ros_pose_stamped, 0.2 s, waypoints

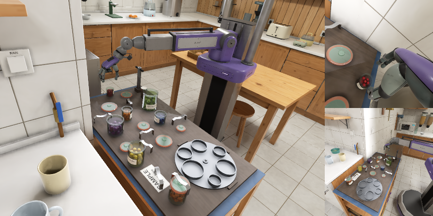R 672 -378 133, -1 0 -100, 94 -35 -1, 64, tips 15 8 122, 24 87 123, 6 87 122, -9 32 78, -18 33 70. Base. Camera 1367 521 674, -69 -49 -54, -63 77 11
pose: {position: {x: 0.6717, y: -0.3783, z: 0.1334}, orientation: {x: -0.821, y: -0.571, z: 0.002, w: 0.002}}
gripper: {position: 0.0644}
thumb: {thumb_x: 0.0148, thumb_y: 0.0080, thumb_z: 0.1219}
index: {index_x: 0.0235, index_y: 0.0874, index_z: 0.1226}
middle: {middle_x: 0.0061, middle_y: 0.0874, middle_z: 0.1225}
ring: {ring_x: -0.0086, ring_y: 0.0317, ring_z: 0.0780}
little: {little_x: -0.0182, little_y: 0.0325, little_z: 0.0701}
base: {forward: 0.0000, left: 0.0000, turn_left: 0.000}

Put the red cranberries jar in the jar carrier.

pose: {position: {x: 0.6706, y: -0.3800, z: 0.1055}, orientation: {x: -0.823, y: -0.568, z: 0.004, w: 0.000}}
gripper: {position: 0.0655}
thumb: {thumb_x: 0.0152, thumb_y: 0.0065, thumb_z: 0.1221}
index: {index_x: 0.0240, index_y: 0.0878, index_z: 0.1230}
middle: {middle_x: 0.0060, middle_y: 0.0876, middle_z: 0.1230}
ring: {ring_x: -0.0088, ring_y: 0.0311, ring_z: 0.0778}
little: {little_x: -0.0181, little_y: 0.0323, little_z: 0.0713}
